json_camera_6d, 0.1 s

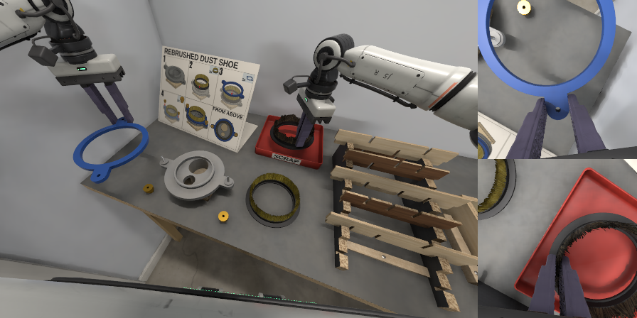R 204 -60 539, 0 66 75, -6 -75 66, 7. L -357 -121 487, 0 66 75, -98 16 -14, 32. Base. Head 5 49. Camera 446, 0 -66 -76
{"right": {"position": [0.204, -0.060, 0.539], "rotation": [-0.998, 0.046, -0.042, -0.063, -0.751, 0.658], "gripper": 0.007}, "left": {"position": [-0.357, -0.121, 0.487], "rotation": [0.213, 0.737, -0.641, -0.977, 0.161, -0.140], "gripper": 0.032}, "base": [0.000, 0.000, 0.000], "head": [0.089, 0.856]}

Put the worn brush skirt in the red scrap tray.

{"right": {"position": [0.204, -0.060, 0.540], "rotation": [-0.998, 0.046, -0.043, -0.063, -0.752, 0.656], "gripper": 0.000}, "left": {"position": [-0.357, -0.121, 0.487], "rotation": [0.213, 0.735, -0.643, -0.977, 0.161, -0.140], "gripper": 0.000}, "base": [0.000, 0.000, 0.000], "head": [0.087, 0.856]}
